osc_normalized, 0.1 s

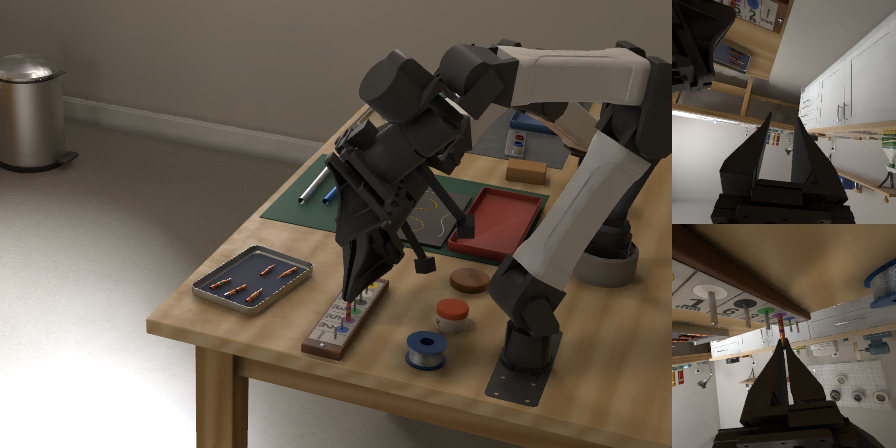R 305 318 53, 30 74 -60, -92 38 1, 5. L 281 422 200, 70 10 -71, -14 99 0, 32. Camera -92 1586 811, 28 -85 -44, -94 -34 5

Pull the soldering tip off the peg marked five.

[0.000, 0.000, 0.000, 0.000, 0.000, 0.000, 1.00, 0.000, 0.000, 0.000, 0.000, 0.000, 0.000, 0.16]
